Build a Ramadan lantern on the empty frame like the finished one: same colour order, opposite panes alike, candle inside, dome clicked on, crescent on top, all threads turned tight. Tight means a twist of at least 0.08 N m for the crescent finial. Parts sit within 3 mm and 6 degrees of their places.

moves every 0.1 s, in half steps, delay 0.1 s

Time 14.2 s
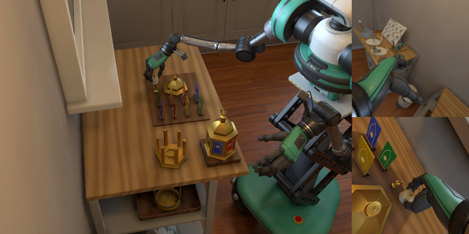C544 R470808632483598507420490441031t515522625i524568626m506568625r490540561l479539555e577765628 L559729442421558518525503597096t515512623i521394624m504394625r487393622l472396602e649772475

R509424453498488501500t502511498i499494498l500501498
R511426437498482501500t502511498i499493498m500496499r500501497l500500498
R515434416498476501500t502512497i499492498m500495498l500500498
R518442402496472502500l500501498e492504482
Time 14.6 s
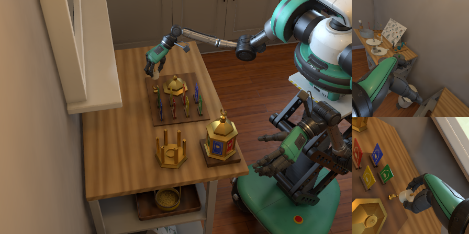C544 R472792621481598505426489433031t515522625i524568626m506568625r490541558l479540553e578765629 L559728442421558518525503597096t515512623i521394624m504394625r487393622l472396602e649772475

R520452392496470500500r499501499
R521456388496470500500
R522462385496470502500
R521468383496468502500t501513498m500496499r500502499
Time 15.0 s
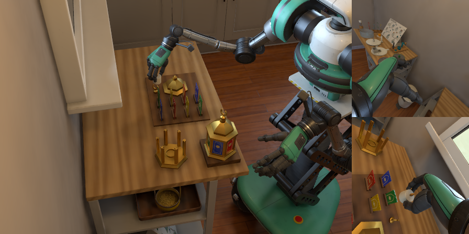C544 R476782598480598499442487420031t515522624i524568626m506568625r490542557l478541551e576765625 L559729442421558518525503597096t515512623i521394624m504394625r487393622l472396602e649772475

R520474381496466502500
R520478381494466502500
R522486381494468500500e479500455
R522492381496468500500e479500448
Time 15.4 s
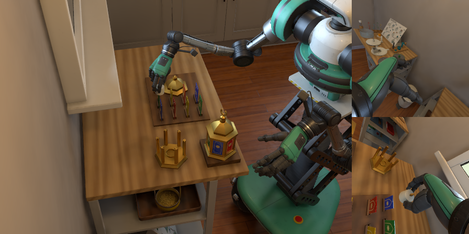C544 R481777570480597490465484408031t515522624i524568626m506568625r490543556l478541551e570765617 L559728442421558518525503597096t515512623i521394624m504394625r487393622l472396602e649772475

R522500381496468500500
R522506381494466500500
R522512381494466500500
R521516383496468502500
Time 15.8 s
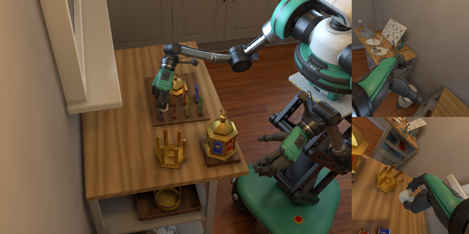C544 R485778548483597484486481403031t515522624i524568626m506568625r490543556l478541551e567765608 L559729442421558518525503597096t515512623i521394624m504394625r487393622l472396602e649772475

R520524392496472502500
R519528405496474500500
R515526427496480500500
R510522446496486500500
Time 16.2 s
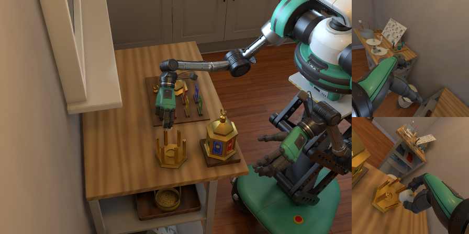C544 R490783524486597478507479402031t515522624i524568626m506568625r490543556l478541551e562761595 L559729442421558518525503597096t515512623i521394624m504394625r487393622l472396602e649772475

R506518467498490501500
R504512483
hold
R502502499
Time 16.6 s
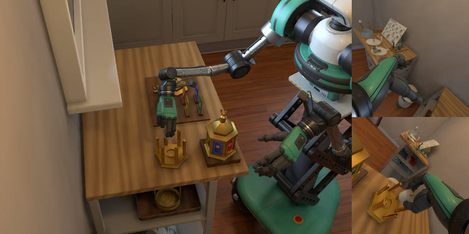C544 R490786519487597477511479403031t515522624i524568626m506568625r490543556l478541551e562761592 L559729442421558518525503597096t515512623i521394624m504394625r487393622l472396602e649772475

hold
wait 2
R502504499t502513497
R506512498
R509528496498500501500
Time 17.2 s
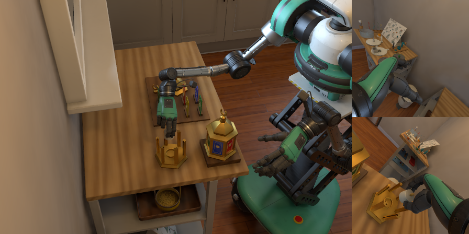C544 R491787519487596477511478403031t515522624i524568626m506568625r490543556l478541551e562761592 L559729442421558518525503597096t515512623i521394624m504394625r487393622l472396602e649772475

R509542496
R506556498
R504562498
R502562499
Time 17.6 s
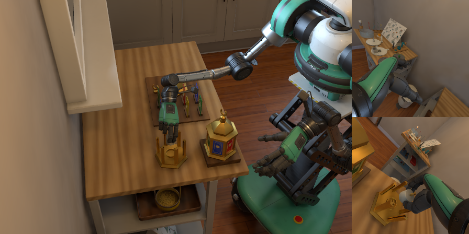C544 R492796518487596476511478403031t515522624i524568626m506568625r490543556l478541551e565763592 L559729442421558518525503597096t515512623i521394624m504394625r487393622l472396602e649772475

R503556501
R501542502
R501530502
R501518502
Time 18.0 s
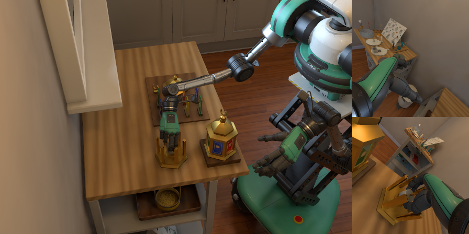C544 R492807518487596476511478403031t515522624i524568626m506568625r490543556l478541551e566764591 L559729442421558518525503597096t515512623i521394624m504394625r487393622l472396602e649772475

R502512504
R500504504
R500504506
R500504506502498499500
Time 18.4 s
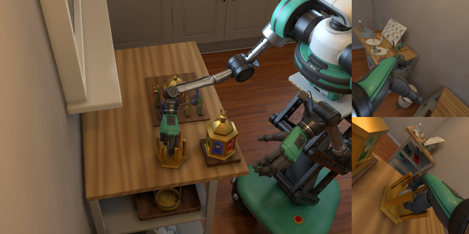C544 R492809519487596476511478403031t515522624i524568626m506568625r490543556l478541551e566764592 L559729442421558518525503597096t515512623i521394624m504394625r487393622l472396602e649772475

R502504504504498500500
R500504500507500501500
R501506497509500501500
R501504497509500501500
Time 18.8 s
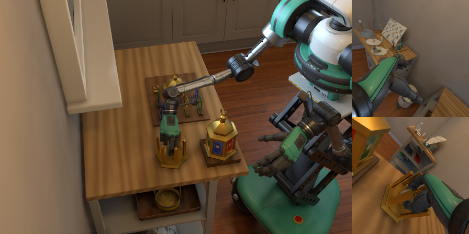C544 R492810519486597479512481403031t515522624i524568626m506568625r490543556l478541551e565764591 L559729442421558518525503597096t515512623i521394624m504394625r487393622l472396602e649772475

R502502499
hold
hold
Rt501506499i499496499m500498499
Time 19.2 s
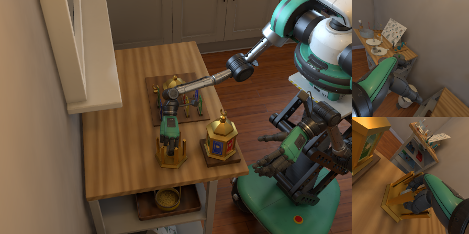C544 R492811519486597482512484402031t515522624i524568626m506568625r490543556l478541551e565764591 L559729442421558518525503597096t515512623i521394624m504394625r487393622l472396602e649772475

Rt501500500i500499500m500499500
Rt500499500i500501500m500501500
Rt500498500i500501500m500502500
Rt500498500i500502500m500502500
R500500500t500497500i500503500m500503500
